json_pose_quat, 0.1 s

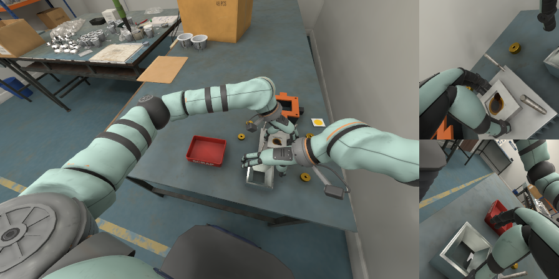R 399 -14 66, -1 13 -99, -9 99 13, 81, tips 12 -16 101, 18 93 103, 3 92 104. L 533 -47 39, 0 0 -100, -8 100 0, 57, tips 12 -5 104, 18 -75 105, 3 -75 105. Base. Camera 215 31 465, 49 29 -82, 36 -92 -11
{"right": {"position": [0.399, -0.014, 0.066], "rotation": [0.004, 0.044, -0.997, -0.065], "gripper": 0.081, "thumb": [0.012, -0.016, 0.101], "index": [0.018, 0.093, 0.103], "middle": [0.003, 0.092, 0.104]}, "left": {"position": [0.533, -0.047, 0.039], "rotation": [0.001, -0.042, 0.999, 0.000], "gripper": 0.057, "thumb": [0.012, -0.005, 0.104], "index": [0.018, -0.075, 0.105], "middle": [0.003, -0.075, 0.105]}, "base": [0.000, 0.000, 0.000]}

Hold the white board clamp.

{"right": {"position": [0.398, -0.013, 0.077], "rotation": [0.005, 0.048, -0.997, -0.066], "thumb": [0.012, -0.014, 0.102], "index": [0.018, 0.093, 0.102], "middle": [0.003, 0.093, 0.103]}, "left": {"gripper": 0.041, "thumb": [0.013, -0.019, 0.104], "index": [0.017, -0.067, 0.105], "middle": [0.003, -0.070, 0.105]}}
